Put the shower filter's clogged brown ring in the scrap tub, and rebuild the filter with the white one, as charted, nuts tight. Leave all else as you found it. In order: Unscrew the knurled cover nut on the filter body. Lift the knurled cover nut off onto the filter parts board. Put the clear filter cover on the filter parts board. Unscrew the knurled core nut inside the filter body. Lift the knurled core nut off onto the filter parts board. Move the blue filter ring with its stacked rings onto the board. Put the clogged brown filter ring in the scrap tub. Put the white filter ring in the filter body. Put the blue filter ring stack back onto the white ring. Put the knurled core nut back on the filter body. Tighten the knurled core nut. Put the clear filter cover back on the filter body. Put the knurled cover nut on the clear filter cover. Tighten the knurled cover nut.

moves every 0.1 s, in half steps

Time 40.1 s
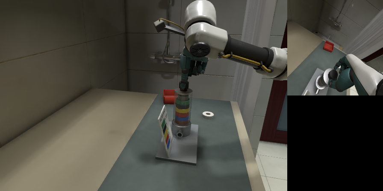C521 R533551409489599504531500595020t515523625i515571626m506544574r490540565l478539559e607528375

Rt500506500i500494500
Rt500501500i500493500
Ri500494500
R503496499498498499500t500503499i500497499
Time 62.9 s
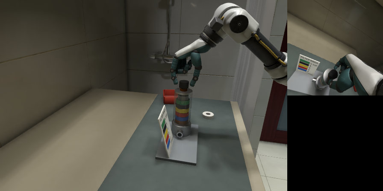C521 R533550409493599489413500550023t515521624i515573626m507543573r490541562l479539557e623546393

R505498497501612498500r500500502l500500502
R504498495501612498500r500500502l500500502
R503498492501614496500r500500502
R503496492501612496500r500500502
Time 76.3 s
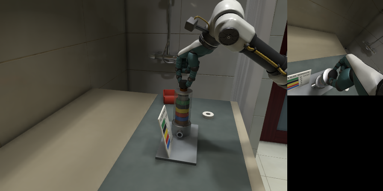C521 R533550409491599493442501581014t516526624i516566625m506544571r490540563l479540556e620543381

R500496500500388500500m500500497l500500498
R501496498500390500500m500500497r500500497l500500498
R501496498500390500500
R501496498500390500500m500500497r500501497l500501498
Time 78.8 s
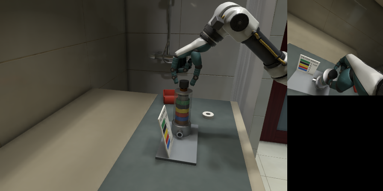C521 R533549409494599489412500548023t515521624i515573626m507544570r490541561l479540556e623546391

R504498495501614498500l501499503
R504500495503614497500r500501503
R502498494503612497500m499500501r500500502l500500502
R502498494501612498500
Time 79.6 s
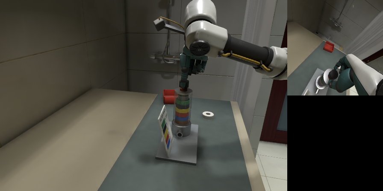C521 R533550409489599504531499595022t515521624i515573626m506543574r490540566l479539559e606527375

hold
R503496497
hold
hold
R503498497
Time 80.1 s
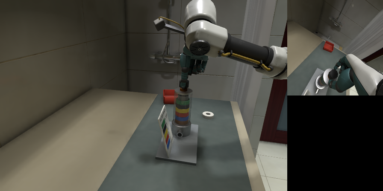C521 R533550409489599504531500595022t515521624i515573626m506543574r490540566l478539560e606527375

hold
hold
hold
Rt500505500i500494500
hold
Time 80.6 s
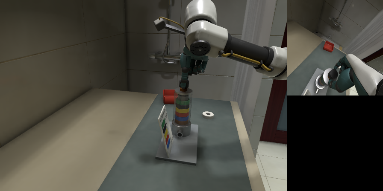C521 R533550409489599504531500595021t515521624i515572626m506543574r490540566l478539560e607528375

Rt500505500i500494500
Rt499504500i500493500
Rt499504500i500493500
R503496499500492500500t500502500i500495499
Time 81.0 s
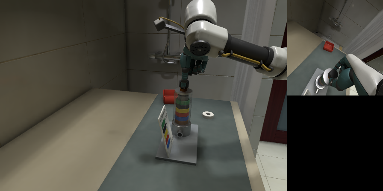C521 R533550409489599504531500595014t515525625i515567626m506543574r490540566l478539560e607528375

R501498498498456499500t501507498i501492497m500500499r500500498l501501498
R503498499498416499500t501511497i502488496m501500497r500500497
R503496499499394502500t501511497l501501497
R502496501501388503500m500500497r500500497l501500497
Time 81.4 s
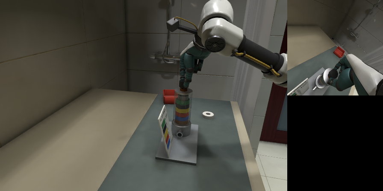C521 R533550409489599497480501598013t516527624i515566626m507543572r490540564l479540558e615538376

R502496501502386501500m500500497r500500497
R500496500500386500500m500500497l500500498
R501496498500388500500m500500497r500500497l500500498
R501496498500388500500
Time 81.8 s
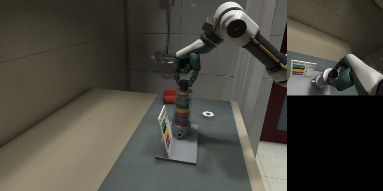C521 R533550409494599490415500552013t516527624i515566626m507543568r490540561l479540555e623546389

R501494498500388500500m500500497r500501497l500501498
R501494496498392499500
R501492496498390499500
R501492496498388499500m500501498r500501498l500501498
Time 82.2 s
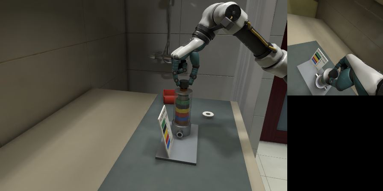C521 R533550409503599490403500474013t515527624i515566626m507543565r490541558l479541553e622541409

R501490496498390499500
R501490496498394499500
R503488497498418499500m500501498r499501499l500501499
R503488497497458501500
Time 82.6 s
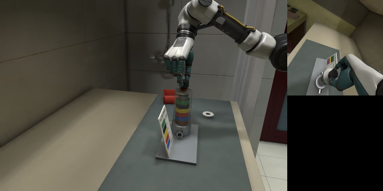C521 R532550409510599494446500416014t515527624i515566626m507544564r490542556l478542551e611526412

hold
hold
hold
R505496497500500500500
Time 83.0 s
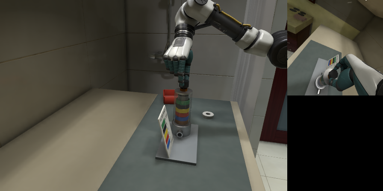C521 R533550409510599493450499413014t515526624i515566626m507545562r490542556l478542551e610525412

hold
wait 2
R503496497
hold
hold
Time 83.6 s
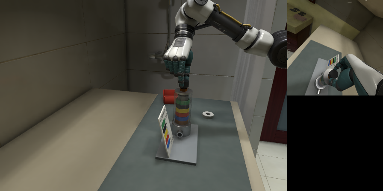C521 R533550409510599493450499413014t515526624i515566626m507545562r490542556l478542551e610525412

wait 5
R503492499t502508498i502491497r500501500
R504490499502508501500t501503499i501496499
R504490499503542499500t500499500i500501500r500499500
R506492500503578499500t500497500i500503500r500499500
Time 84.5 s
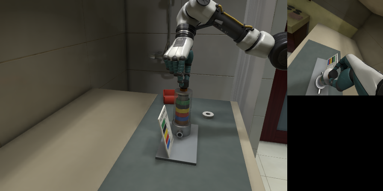C521 R532550409510599493440500420015t515526624i515567626m507545562r490543556l478542551e612528413

R506492500500600500500t500495500i500505500
R504496499499608502500t501493500i500507500m500499505r500499502l500499501
R503498497499612502500t501497500i500505499m500499506r500499506l501498505
R503500497500610500500r500499505l500498504
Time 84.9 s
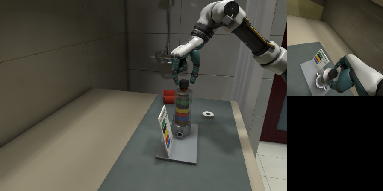C521 R533549410502599488401500484024t515520624i515574626m507544566r490541558l478541552e623542408

R501500496501610498500t500501500i500499500m500500506l501498506
R502500494501610498500m500500506r500500502
R504500495501610498500r500500502l501499504
R506500496503612499500r500500502
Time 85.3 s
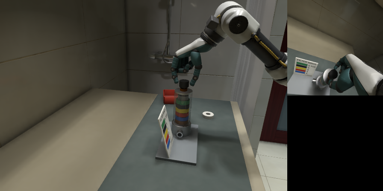C521 R533549409493599489420501560023t515521624i515573626m507544573r490540562l479539558e622545388

R504500495503614499500r500500502
R502498494501614498500m499500501r500500502
R500498494501614498500r500500502
R500498494501610496500r500500502
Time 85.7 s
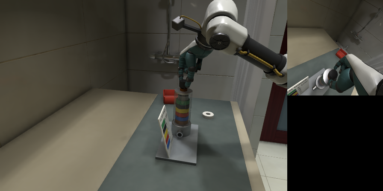C521 R533550409487599498490501600023t515521624i515573626m506544574r490540565l479539559e613536376

R504498495503590499500
R505496497502548501500
R505496497
hold
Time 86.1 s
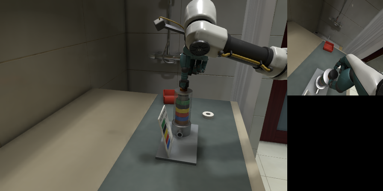C521 R533550409488599504531500595023t515521624i515573626m506544574r490540566l479539559e607528375

hold
hold
Rt500504500i500494500
hold
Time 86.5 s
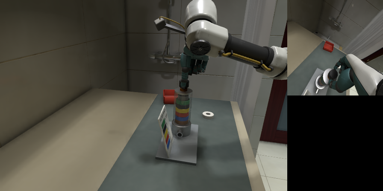C521 R533550409488599504531500595022t515521624i515572626m506544574r490540566l479539559e607528375

R501496498t500504500i500494500
Rt500504500i500494499
Rt500501500i500499499
R503496497500492500500t500503500i500495499
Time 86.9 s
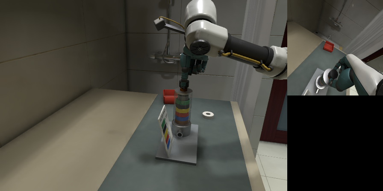C521 R533550409488599504530500595017t515524624i515568625m506544574r490540566l479539559e607527375

R503496499500454500500t501508498i501491498m500500497r500500497l500501498
R503496499500414500500t501511497i502487497l501500497
R504496501500394500500r500500497
R502496501500388500500t500510498i501487497m500500497r500500497l501501497
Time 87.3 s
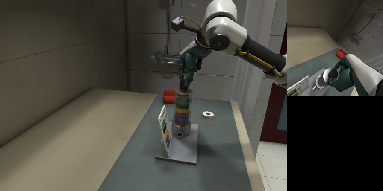C521 R533550409489599496470501595014t516526624i516566625m506544571r490540563l479539557e615538376

R502496501500386500500r500500497l501500498
R500496500500386500500i501488497m500500497l500500498
R501496498500386500500m500500497r500500497l500500498
R501496498500390500500
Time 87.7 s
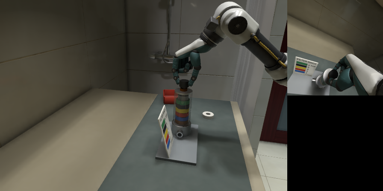C521 R533550409495599489409500542014t516526624i515566626m506544568r490540560l479540554e622545390

R501496498500392500500m500500497r500501497l500501498
R501494498500392500500
R501494498498390499500m500500497r500501498l500501498
R501494498498388499500
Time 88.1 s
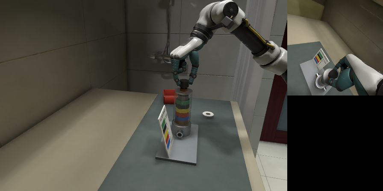C521 R533550409504599490407501464014t516526624i515566626m506544564r490541557l478541552e622540409

R503492499498390499500
R503492499498394499500m500501499r500501499l500501499
R503492497498418499500
R503492497498458499500
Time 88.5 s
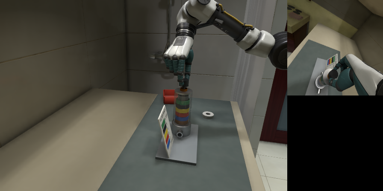C521 R532549409510599494448500414015t516526624i515566626m506545563r490542556l478542551e611526412

Rr499501499
hold
hold
hold
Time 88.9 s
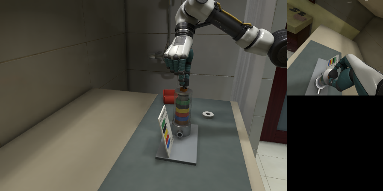C521 R533549409510599494450500414015t515526624i515566626m506545563r490543556l478542550e610524412

R503486499
R506478500500502500500
R528478505500510500500
R554490510500516500500
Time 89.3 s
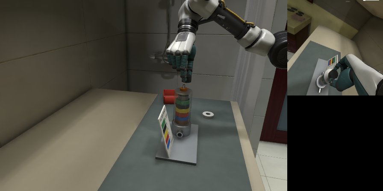C521 R536546410510599493446500416015t515526624i515566626m506545563r490543556l478542550e611526414

R579512516500520500500
R592530520500522500500
R599546520500522500500
R594552517500520500500
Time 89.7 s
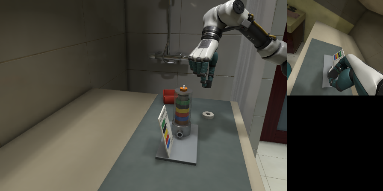C521 R555554415508599493433500426015t515526624i515566626m506545563r490543556l478542550e634538429

R584562513499520497500
R572574511499520497500
R560586510498520499500
R548594508500522500500
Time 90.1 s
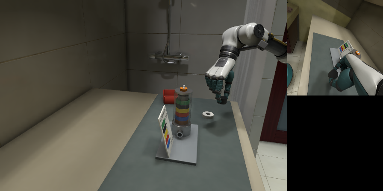C521 R569570417508599491423500437015t515526624i515566626m506545563r490543556l478542550e659538442

R534598505500522500500
R522598503500520500500
R510586501500516500500
R504566499500512500500t499511497
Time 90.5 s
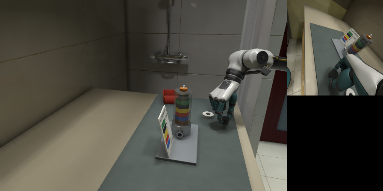C521 R574590418507599489415500448015t515526624i515566626m506545563r490543556l478542550e669545438

R501542498502508501500
R501526498
R501510498
R501502498
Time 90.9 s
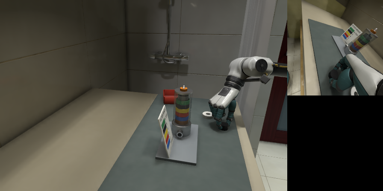C521 R574595418506599490413500450015t514526624i515566625m506545563r490543556l478542550e670548434

hold
hold
R499498497
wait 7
Rt501511498i501490497
R501500498t501505499i501495499
Rt500499500i500501500
Rt500498500i500503500
R501498498t500496500i500504500
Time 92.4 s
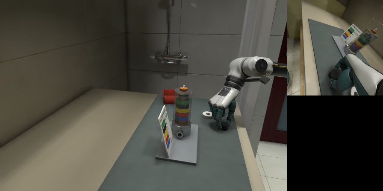C521 R573595418506599490413500450017t514524624i515567625m506545563r490543556l478542550e670548434

R501484498t500488500i500513500m500499503r500499502l500499502
R498466499498500499500t500478500i500524500m500500506r500499504l500499503
R492452504494502498500t500482500i500520500m500500506r500498507l501498506
R482444509489504496500m500500506r500500505l501499503
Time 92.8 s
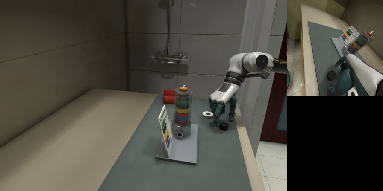C521 R573590419507599488413500450046t514506624i515588626m506545568r490541559l478540554e670545437

R460446518480508491500m500499505r500500503
R440454528472510489500m500499504r500500502l500500502
R429460535468512487500m500499503r500500502
R427460537468512487500r500500502
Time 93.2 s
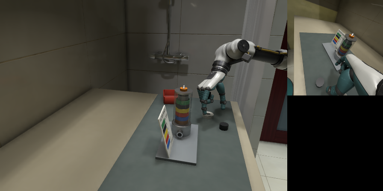C521 R562580424512594470410498457050t514502624i515591625m506543573r490541563l478540557e656540440

R427460528468512487500m500500501r500500502l500500502
R432458520470512488500t501500500
R435454510470512488500
R439452501470512488500r500499501l501500501
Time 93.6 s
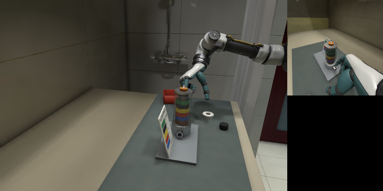C521 R547571428517583447406497465050t515502624i515591625m506543574r490541565l478540559e636534435

R442448491470512490500
R446446484470512490500
R453446478470510488500l500499500
R459450471474510489500
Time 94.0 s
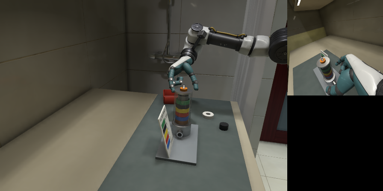C521 R535560425519567428404498473050t515502624i515591625m506543574r490540566l479539559e620524430

R470460475482508492500
R481472481487506496500
R493482489
R502490494498502499500
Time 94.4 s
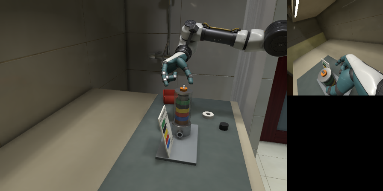C521 R530554421518558421403500477050t515502624i515591625m506543574r490540566l478539559e615518428

R505496497
R505496497500500500500
R503496497
hold
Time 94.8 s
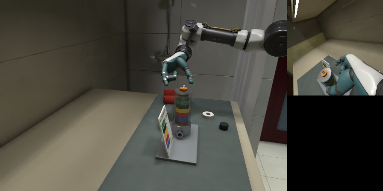C521 R530554421518558421403500478050t515502624i515591625m506543574r490540566l478539559e615519428

hold
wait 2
R505494497
R507492498
hold
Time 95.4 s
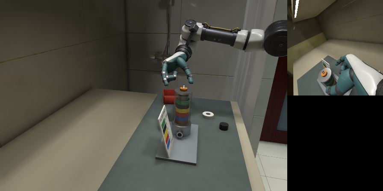C521 R530554421518558421403500478050t515502624i515591625m506543574r490540566l478539559e615519428

hold
hold
R506502487
R508510475
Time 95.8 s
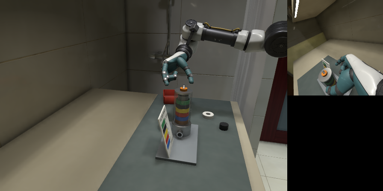C521 R530554421518558421403500478050t515502624i515591625m506543574r490540566l478539559e616520428

R511518466
R511520460
R513518462
R510512472
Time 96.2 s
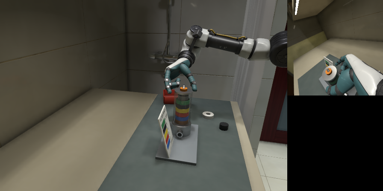C521 R532559413518558421403500478050t515502624i515591625m506543574r490540566l478539559e621528426

R505504485
hold
R503498497
hold
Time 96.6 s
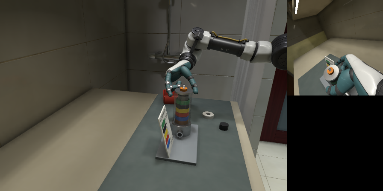C521 R532560412518558421403500478050t515502624i515591625m506543574r490540566l478539559e621529426

Rt500506500i500495500
hold
Rt500506500
Rt500506500i500495500
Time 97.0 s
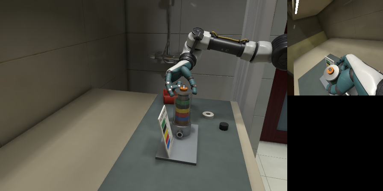C521 R533560412518558421403500478042t515508624i515586625m506543574r490540566l478539559e622530426

Rt500505500i500495500
Rt500505500i500495500
Rt500504500i500495500
Rt500504500i500500499
Rt500502500i500497500
Rt501508499i501491499m500500498r500501498l501501499
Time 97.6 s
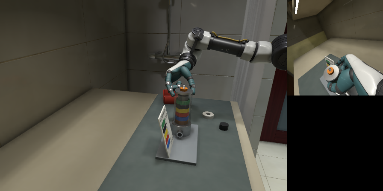C521 R533560412518558421403500478034t515513624i515582625m506543574r490540566l478539559e622530426

Rt501514499i502483499m500500497r500500497l501501497
Rt501516498i502482498m500500497
R503492499t501518498i502481498m500500497r500500497
R503482499i501481497m500500497r500500497l500500498
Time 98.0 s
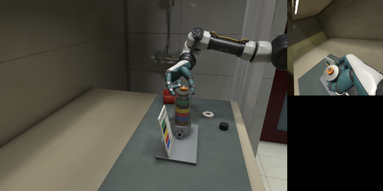C521 R532560412518558421403500478032t515514624i516580626m506543571r490540562l479540556e622529426

R503468497m500500497l500500498
R503456497i501482497m500500497r500500497l500501498
R503446497
R503428499t502518497m500500497r500501497l500501498
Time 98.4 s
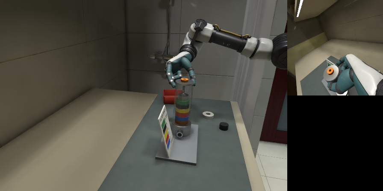C521 R532550412518558421403500478032t515514624i515580625m506544567r490540559l479541554e622529428

R503412497
R503404497m500500497r500501498l500501498
R503404497
R503400497
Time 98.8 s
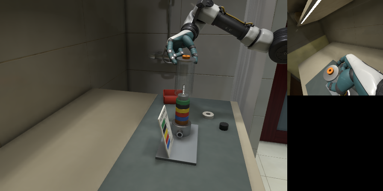C521 R533531412518558421403500478032t515514624i515580625m506544564r490541557l478542552e622525431

R506404494m500501498r500501499l500500499
R517422480500502500500
R529450463500504500500
R543496447500506500500m500501500r499501499
